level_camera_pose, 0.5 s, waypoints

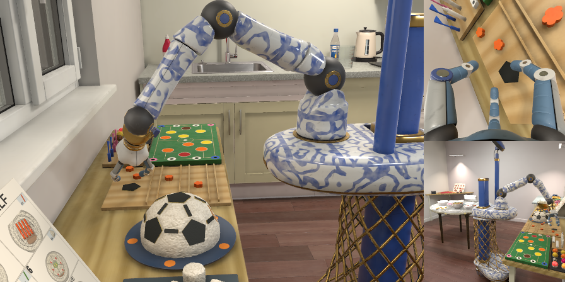R -260 466 1168, -28 75 59, 32 66 -68, 66, tips 0 -40 146, 35 21 147, -36 21 147. Base. Camera 536, -1 31 95, 100 2 0
R435616542472575559532566432066t500500500i500500500m500500500 B500500500

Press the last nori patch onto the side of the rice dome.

R435618542472575559532566432066i501501500
